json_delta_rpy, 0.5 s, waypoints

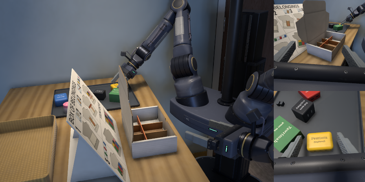R 266 -494 49, 73 -23 -64, -29 -96 0, 80. L 509 220 173, 3 -100 -7, -99 -2 -13, 110. Base. Camera 1075 589 586, -61 -69 -40, -74 67 -4

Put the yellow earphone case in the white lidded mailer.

{"right": {"position": {"x": 0.5, "y": -0.9, "z": 1.5}, "grip": 0.48}, "left": {"position": {"x": 0.0, "y": -0.1, "z": 0.0}}, "base": {"forward": 0.1, "left": -0.1, "turn_left": 0.0}}
